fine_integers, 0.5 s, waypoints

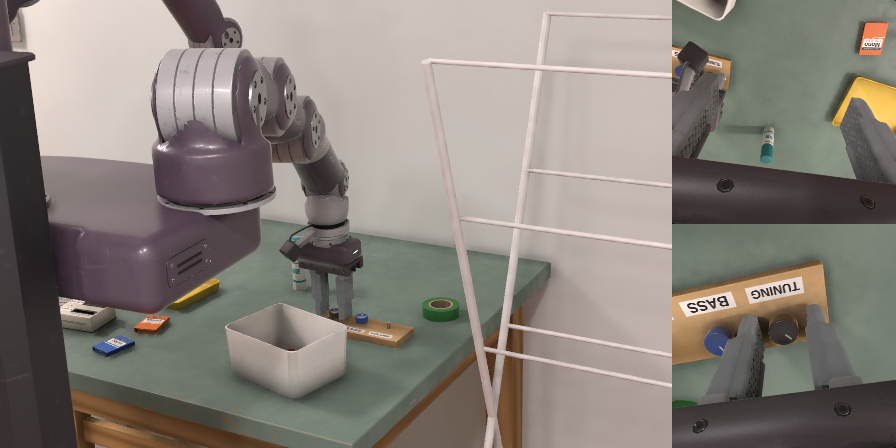R 587 -51 31, 4 0 -100, 10 100 0, 34. L 484 73 265, 0 0 -100, 0 100 0, 94. Camera -908 -838 745, 84 44 -32, 45 -89 -4
58695,-5085,3057,1530,31017,-39,3408,48351,7348,26478,8,-31389,-5,9400

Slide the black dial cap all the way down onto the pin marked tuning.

58567,-5181,5458,1534,31006,-27,3408,48231,7341,26526,6,-31406,-7,9400
